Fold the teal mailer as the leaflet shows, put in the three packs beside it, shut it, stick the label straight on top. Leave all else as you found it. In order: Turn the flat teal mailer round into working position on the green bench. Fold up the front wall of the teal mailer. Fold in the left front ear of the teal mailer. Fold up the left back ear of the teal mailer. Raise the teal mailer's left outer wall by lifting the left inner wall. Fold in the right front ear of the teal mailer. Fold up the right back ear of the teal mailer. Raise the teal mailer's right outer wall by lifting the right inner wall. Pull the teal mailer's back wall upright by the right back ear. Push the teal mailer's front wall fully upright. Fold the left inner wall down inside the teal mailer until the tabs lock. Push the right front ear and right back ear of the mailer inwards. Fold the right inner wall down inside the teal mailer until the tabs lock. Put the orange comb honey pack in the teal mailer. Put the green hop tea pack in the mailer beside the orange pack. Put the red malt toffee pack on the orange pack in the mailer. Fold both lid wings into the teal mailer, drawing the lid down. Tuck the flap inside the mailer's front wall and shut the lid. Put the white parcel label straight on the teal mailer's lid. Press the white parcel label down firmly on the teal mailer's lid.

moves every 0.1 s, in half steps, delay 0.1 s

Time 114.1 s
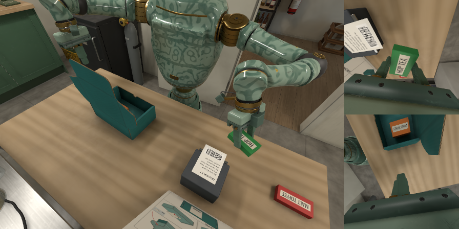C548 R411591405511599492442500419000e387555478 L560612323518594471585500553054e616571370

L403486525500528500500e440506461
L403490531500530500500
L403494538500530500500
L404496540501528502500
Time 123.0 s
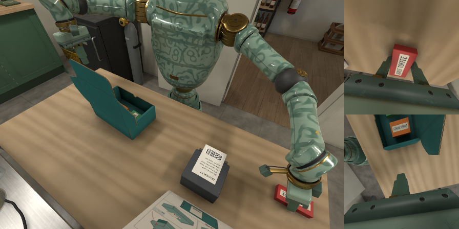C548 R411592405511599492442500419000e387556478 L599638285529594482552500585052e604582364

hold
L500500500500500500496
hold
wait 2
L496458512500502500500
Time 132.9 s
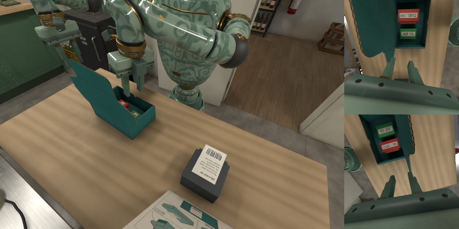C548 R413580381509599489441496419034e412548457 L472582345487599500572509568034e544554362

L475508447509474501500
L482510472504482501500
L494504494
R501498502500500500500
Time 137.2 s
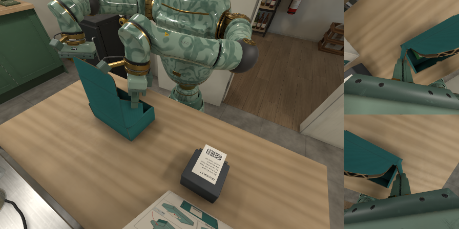C548 R419594381496598479400495495002e407551463 L471595344481598489473506596002e551557360

R517502507490536501500 L503502520498464507500
R517504507489534504500 L502504518497464510500e512498498
R515504507487534505500e498482511 L502504518495464510500e506502498
R515506507484534503500 L502504518496466512500e510496499
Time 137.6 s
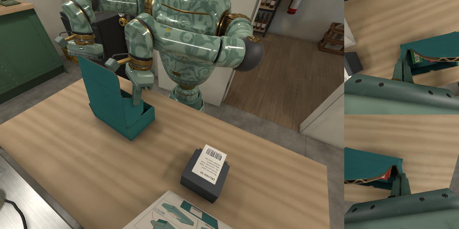C548 R423595383489596474403495522002e406549466 L471596348479596480448506585002e554556359

R515506506484534503500 L502506518496466514500e508496499
R515508507482534504500 L502508518494468515500
R515510507479532505500 L503510520493468517500
R514512510477530508500 L505512520491470518500
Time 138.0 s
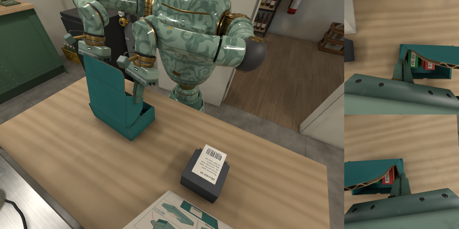C548 R427597384480592467411497546002e406545467 L471598352475592469428504569002e555555359

R514512510475528508500 L507514519489472518500
R512516511474524511500 L508518518486478522500
R511520513471518514500 L510522518483484523500
R510524516470512517500 L512526517478490522500
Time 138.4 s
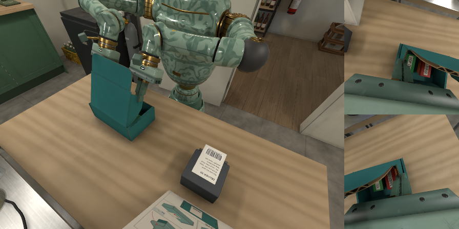C548 R430600386468584456422503562002e405545468 L472601356468583455416498554002e557556359

R510526518469508521500 L514526516474492522500
R508526516469504521500 L513530514474494522500
R507528514469504521500 L513532513474498522500
R506530511470504523500 L512534511472498522500
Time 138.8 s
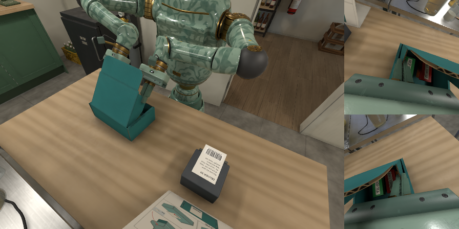C548 R433606389456567440424508564002e404549468 L474607360458566438414493551002e558562358

R506532511470502523500e505564477 L511534509472498522500
R503532509470502523500e500594487 L509534507471498521500
R501530508471502521500e499606498 L506532506473498520500e499566509
R500518506481502513500e501570504 L506522504483500512500e503548508
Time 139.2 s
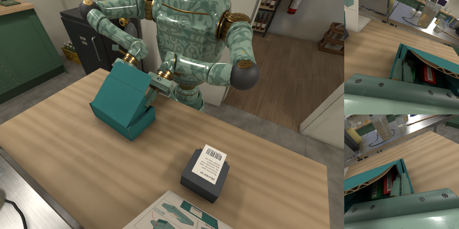C548 R435613391447544427423510563002e405563464 L476614362449543426415490553002e557574359

R499504504494502506500
hold
hold
R496500499498502501512
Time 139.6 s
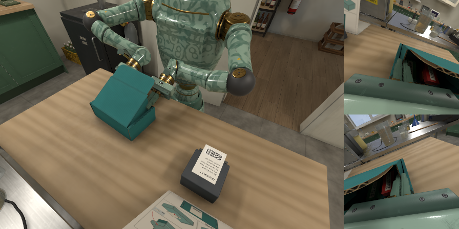C548 R435616392445535424422511562002e405571464 L476616363446535423416490554002e558580359

L504500499501498502500
hold
hold
R503496503 L500500500498500501500
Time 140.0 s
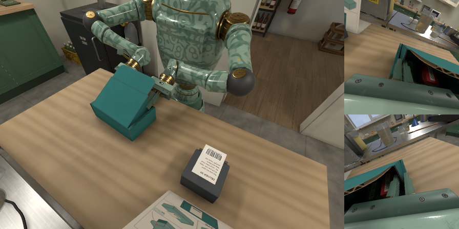C548 R435616392444534424422511562014e405571465 L476616363447535423416489553002e558580359

R517488519e497530510
R526478538503500501500e493552523
R506476542508494504500e482528540
R483480538513488508500
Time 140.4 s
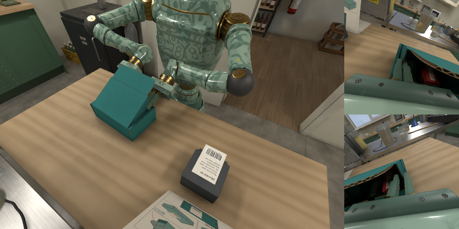C548 R438613396444535425422511562014e404577467 L476617363447535423416489553002e558580360

R463482534518482511500
R452484527523478511500
R452484514525478510500
R456480502525478512500
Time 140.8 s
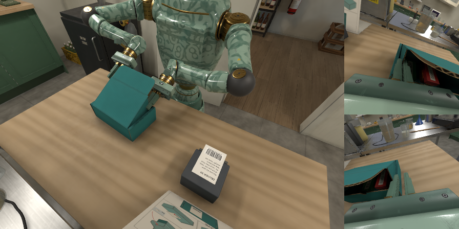C548 R431609403452541423415497552014e397568481 L476617363447535423416490553002e558580359

R462476483524478513500e492438543
R467476467525478510500
R474476456525478510500
R477476453525476510500
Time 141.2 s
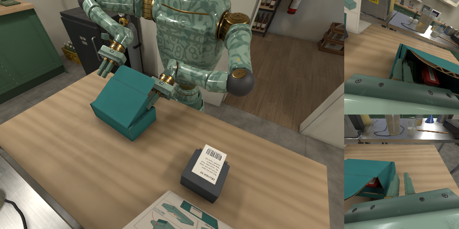C548 R423605400461551423408481534014e395555491 L476617363447535423416490553002e558580359

R485480450525476512500
R491484450524476513500
R499492448523476511500e521460463
R504498446523476511500e525466451
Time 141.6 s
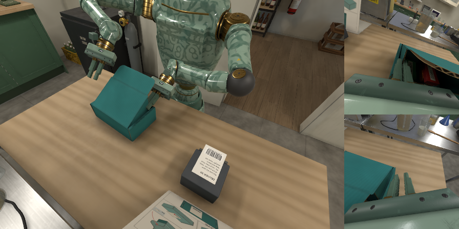C548 R419600389469561427406468513014e397546487 L476617363447535423416490553002e558580359

R513504445524478513500
R517510445525478512500
R518510443525476512500
R518510443524476513500
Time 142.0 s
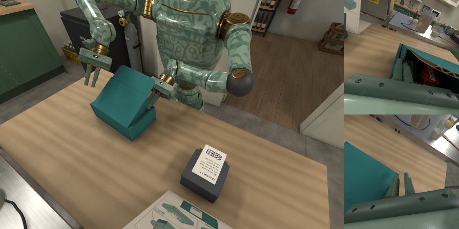C548 R421601376475572435409459490014e404540474 L476617363447535423416490553002e558580359

R519512445524476513500
R519512445524476513500
R518510443523476511500
R519510445523476511500
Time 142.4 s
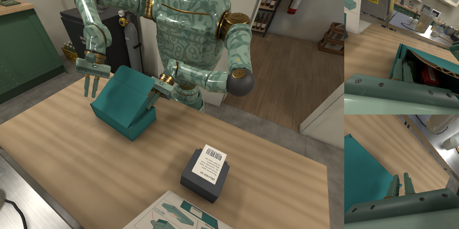C548 R425604363479580444418455466014e412541460 L476617363447535423416490553002e558580359

R520512447524476513500
R519518451524476513500
R520530461524476513500
R520538472524478513500
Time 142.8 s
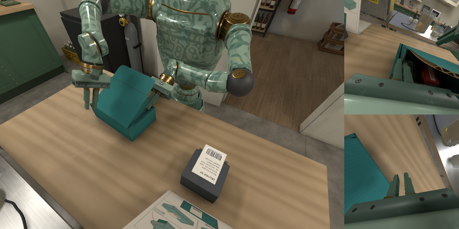C548 R429608351481588456430456444014e424548446 L476617363447535423416490553002e558580359

R519546481521478512500
R520548491518480511500
R519542506511488509500
R517530518504494505500
